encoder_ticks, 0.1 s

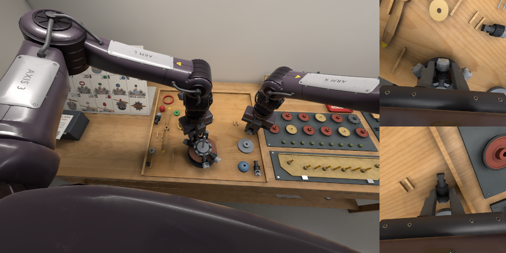R joints 94 23 -125 78 -57 10 -20, 541 -159 28, 0 1 -100, -23 -97 -1, 23. L joints 95 23 -113 101 -68 0 28, 439 67 77, 0 -1 -100, 65 -76 0, 31. Torso joints 770. Base. Head 13 58. Camera 124 15 646, 52 12 -85, 23 -97 0
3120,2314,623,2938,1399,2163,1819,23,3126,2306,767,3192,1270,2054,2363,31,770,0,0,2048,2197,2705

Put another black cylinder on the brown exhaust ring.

3133,2327,628,2966,1389,2157,1829,9,3140,2313,778,3206,1256,2064,2369,38,770,0,0,2048,2196,2705
